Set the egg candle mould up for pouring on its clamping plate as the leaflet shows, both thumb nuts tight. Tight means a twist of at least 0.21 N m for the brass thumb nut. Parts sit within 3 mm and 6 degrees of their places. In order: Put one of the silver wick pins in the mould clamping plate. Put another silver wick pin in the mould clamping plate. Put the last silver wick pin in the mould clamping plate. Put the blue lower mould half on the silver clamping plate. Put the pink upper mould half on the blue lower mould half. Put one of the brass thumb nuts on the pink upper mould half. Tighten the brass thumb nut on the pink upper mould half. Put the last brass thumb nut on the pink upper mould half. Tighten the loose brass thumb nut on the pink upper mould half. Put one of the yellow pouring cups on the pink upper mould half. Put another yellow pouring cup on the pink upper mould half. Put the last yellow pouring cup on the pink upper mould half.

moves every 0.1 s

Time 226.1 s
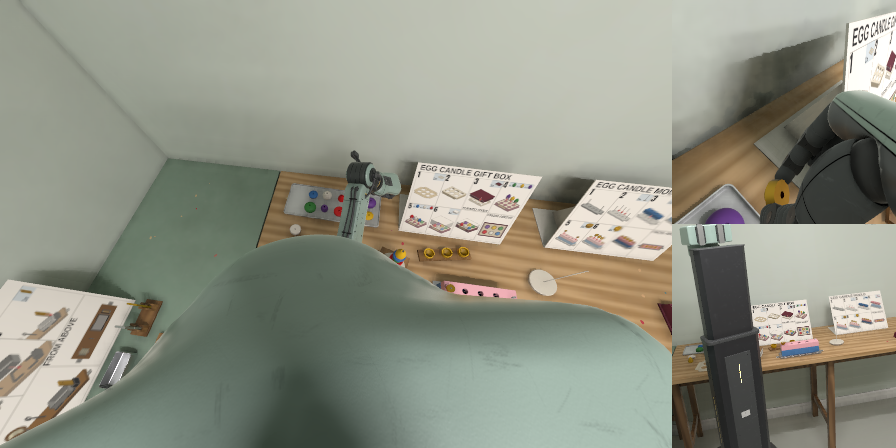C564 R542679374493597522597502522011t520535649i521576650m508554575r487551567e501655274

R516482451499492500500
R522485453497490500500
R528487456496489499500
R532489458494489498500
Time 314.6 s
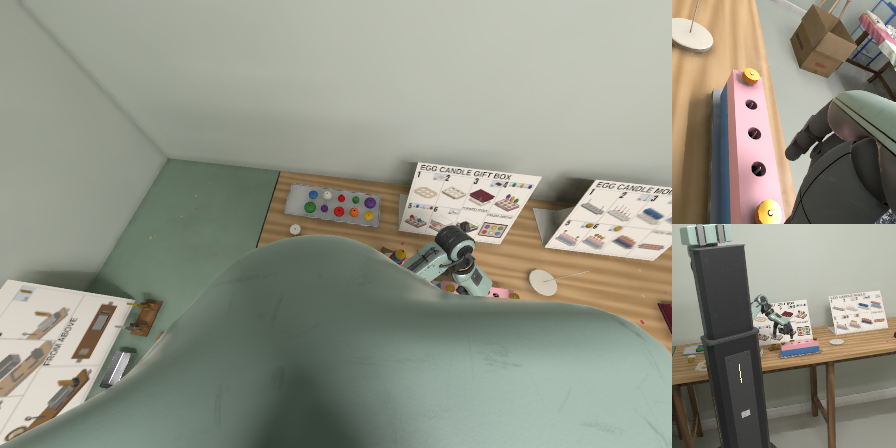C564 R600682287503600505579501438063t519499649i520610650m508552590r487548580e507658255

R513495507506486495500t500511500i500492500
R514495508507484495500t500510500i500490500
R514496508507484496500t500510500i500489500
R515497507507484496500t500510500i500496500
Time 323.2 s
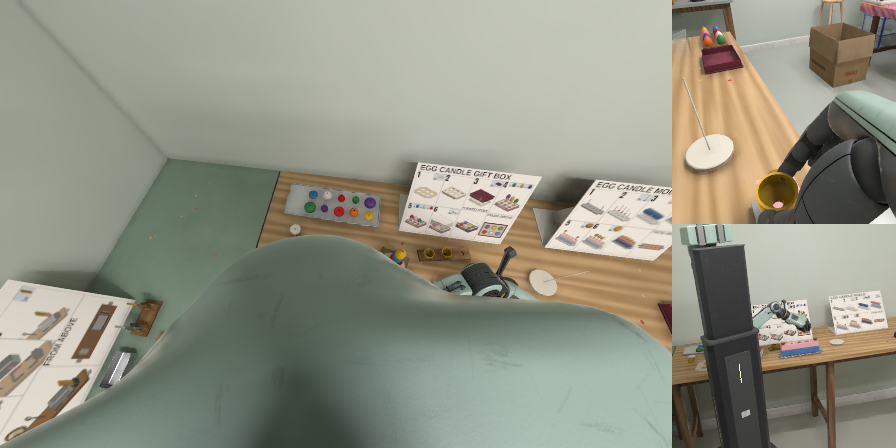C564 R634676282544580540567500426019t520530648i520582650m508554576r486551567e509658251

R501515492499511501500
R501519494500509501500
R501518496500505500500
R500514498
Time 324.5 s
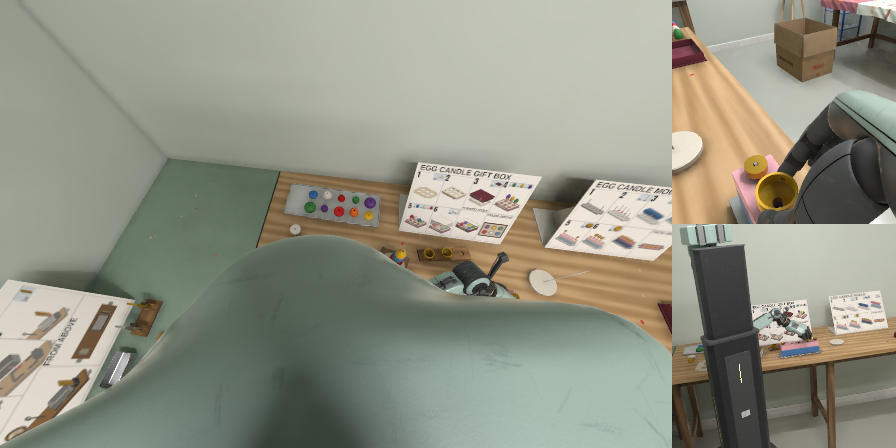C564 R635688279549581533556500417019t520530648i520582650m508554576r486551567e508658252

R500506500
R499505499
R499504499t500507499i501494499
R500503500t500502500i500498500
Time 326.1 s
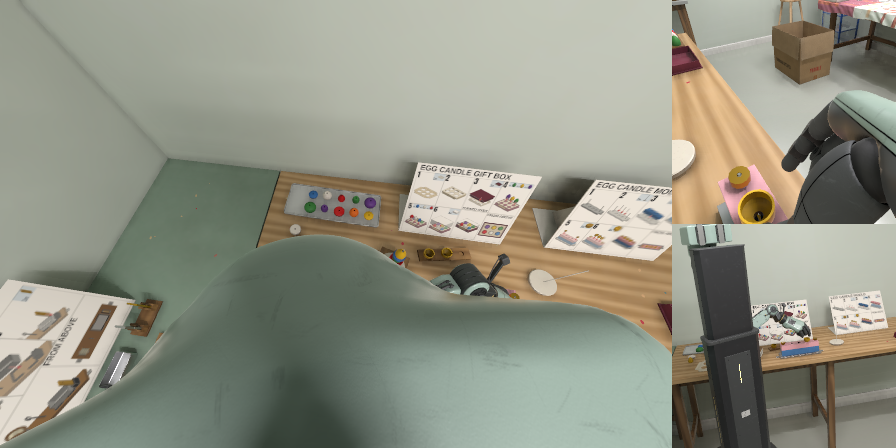C564 R629680275549581533556500417037t519518649i519595650m508553587r487548578e504658250

hold
Rr500500501
hold
R500498500
R500495501500498500500
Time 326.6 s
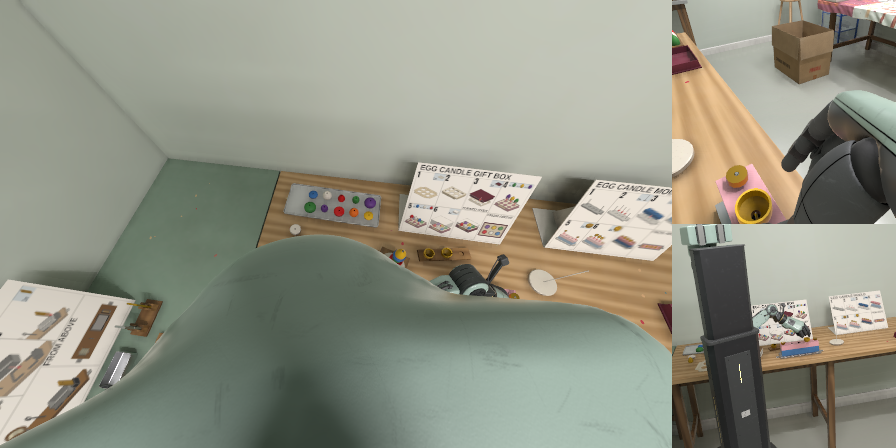C564 R629680275549581533556500417037t520518649i519595650m508552589r487548580e503658250

R500492503499495500500
R500492504499492500500
R500493506500489500500
R500495507500487501500
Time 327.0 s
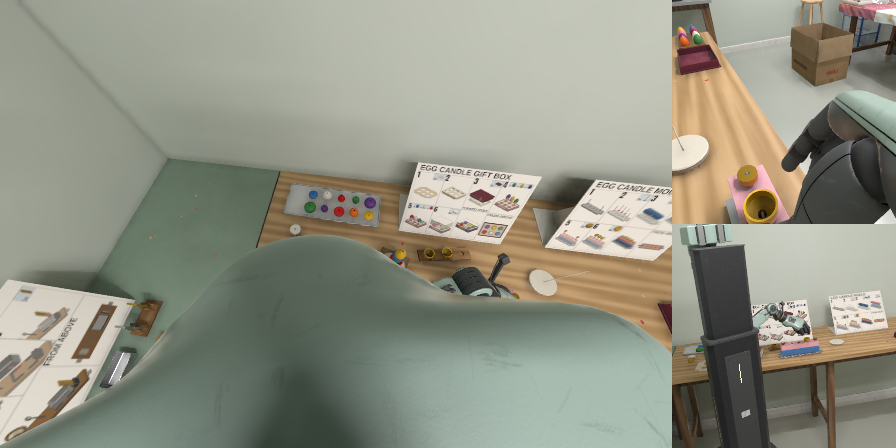C564 R629677277545581538565500424037t520518649i519595650m508552589r487548580e503658249

R499497509500485501500
R500497510500483500500
R500498510499482500500
R500498510499482500500
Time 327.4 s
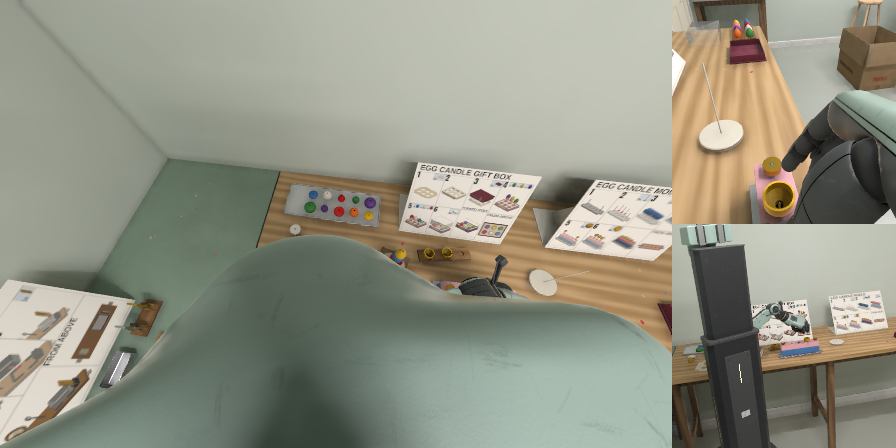C564 R628676282533582547582500443037t520518649i519595650m508552589r487548580e503658249

R499499510500483501500
R499500510500483501500
R500501511500482500500
R500501511500482500500
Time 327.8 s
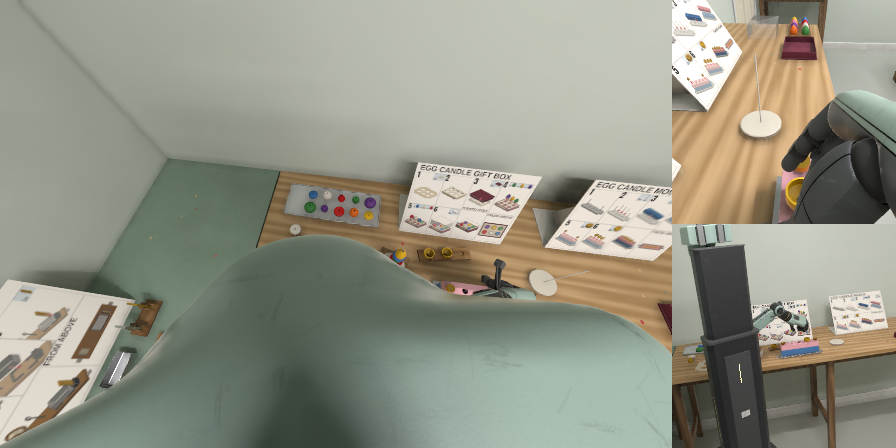C564 R628676287518582553595500467037t520518649i519595650m508552589r487548580e507658249

R499501511500483500500
R499502511499483500500
R499502511499482500500
R500502512500482500500
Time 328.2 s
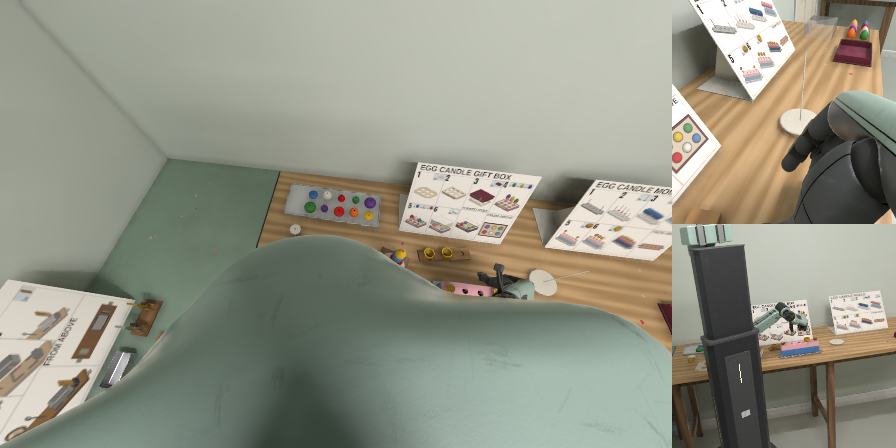C564 R627677292504583555600500494037t520518649i519595650m508552589r487548580e513657249

R499503512500483501500
R499504513500483501500
R498504513500483500500
R498505513500482500500
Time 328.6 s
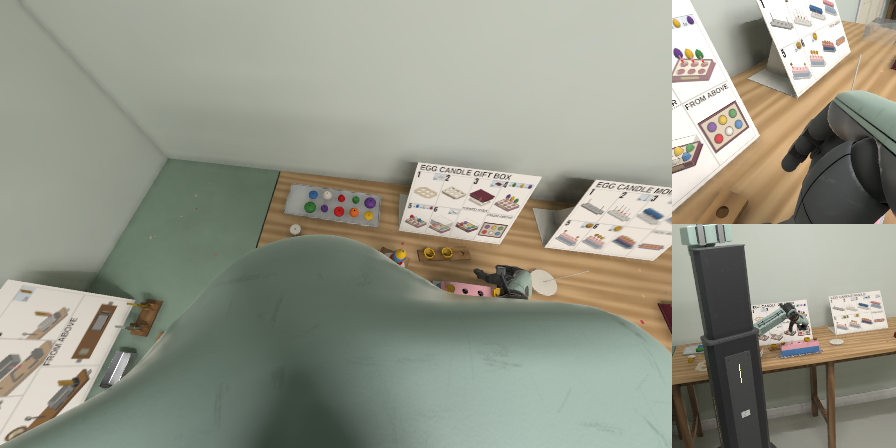C564 R625679298488583554598500521037t520518649i519595650m508552589r487548580e520656249

R498506513500482500500
R498508513501483500500
R497510514501483501500
R496512516500483501500
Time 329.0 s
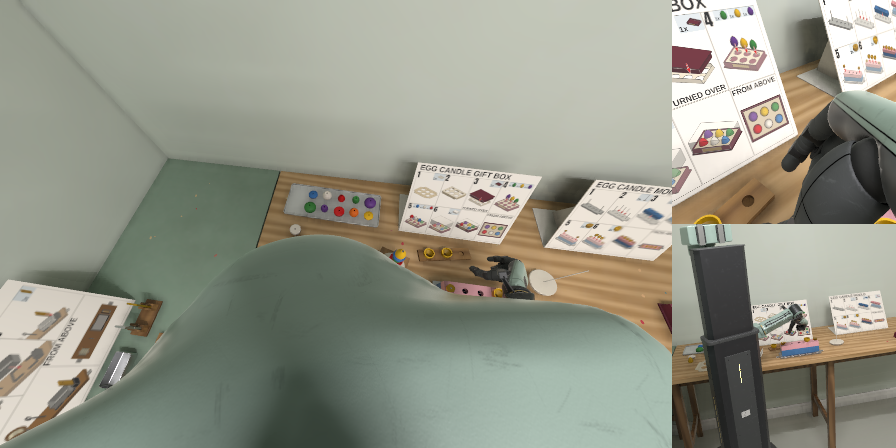C564 R623682304474583549588500547037t520518649i519595650m508552589r487548580e530653250

R495514517500483500500
R493517518501483500500
R491520518501485501500
R490522517501489501500
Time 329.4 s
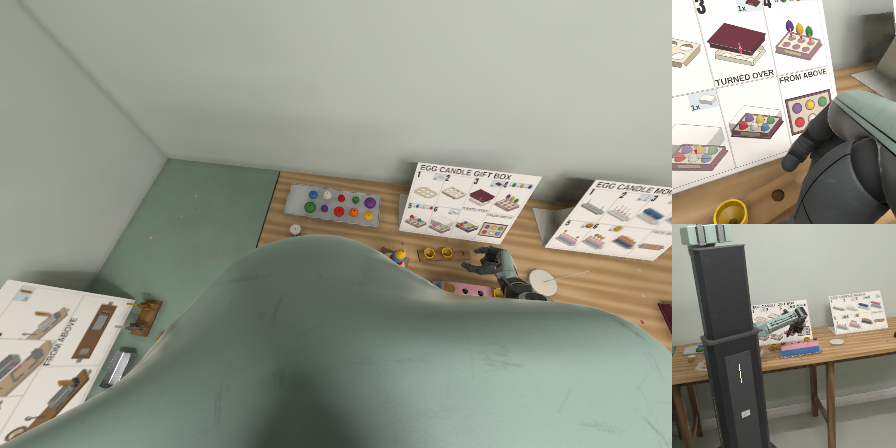C564 R620690311461582541574501568037t520518649i519595650m508552589r487548580e537650252

R490522515501492500500
R491518511500495500500
R493512506
R496506503
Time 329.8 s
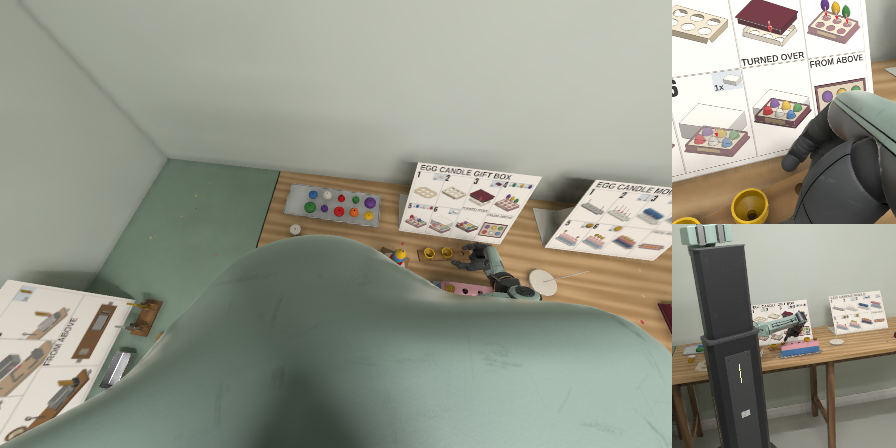C564 R616698316457582538567501574037t520518649i519595650m508552589r487548580e538649254

hold
hold
R497505503501500500500t500502500i500498500
R493512506t500501500
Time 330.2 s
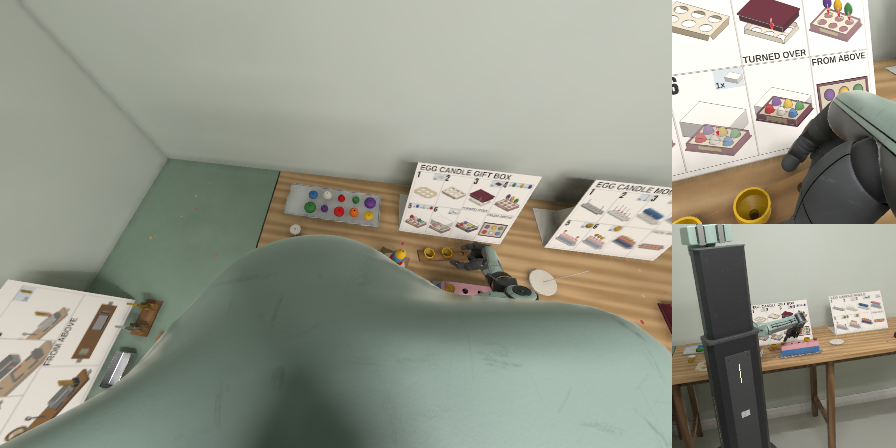C564 R615699317458582539568500574036t520518649i519595650m508552589r487548580e538649254

R490517509t500505500i501495500m500500499r500500499
R490519510t500501500i500498500m500501500r500501500
R491516508t500501500i500498500r500500501
R494511506501501500500t500501500r500500501
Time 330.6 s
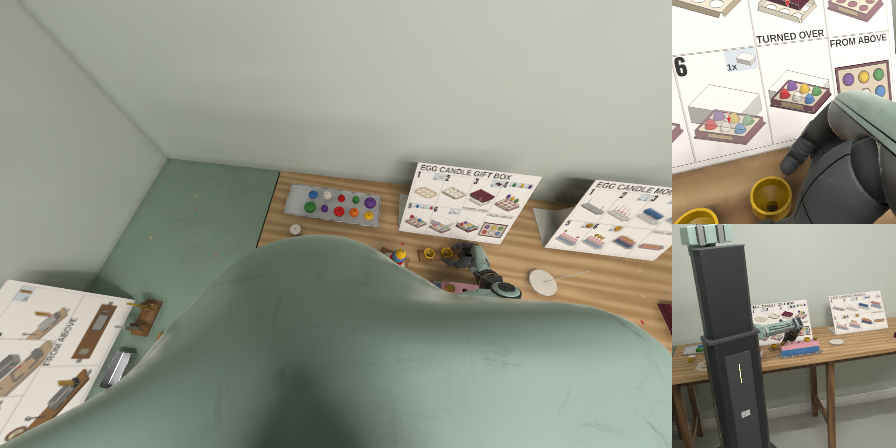C564 R611707321457582539567500574032t520520649i520591650m508553589r487549580e535650255

R497505503t500501500
R499501500500500500500
hold
Rt500501500i500497500
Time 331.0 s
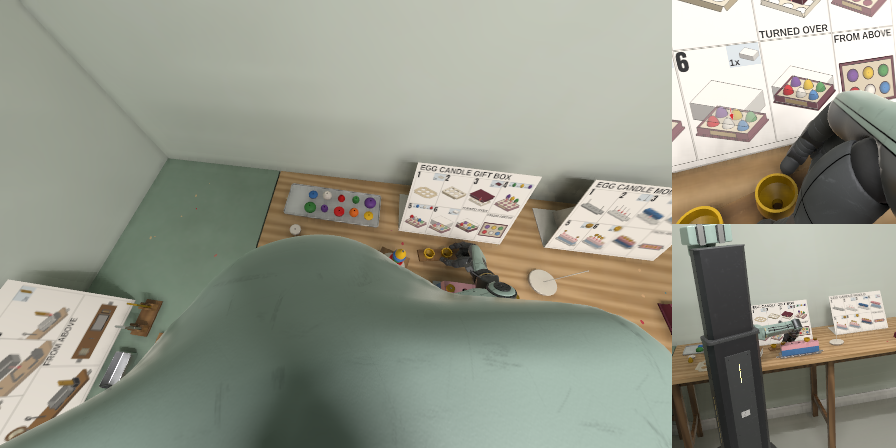C564 R610708322457581540568500573032t520521649i519591650m508553589r487548580e534651255

Rt500505500i500494500
Rt500508500i501491500
Rt500511500
Rt500510500i501494500
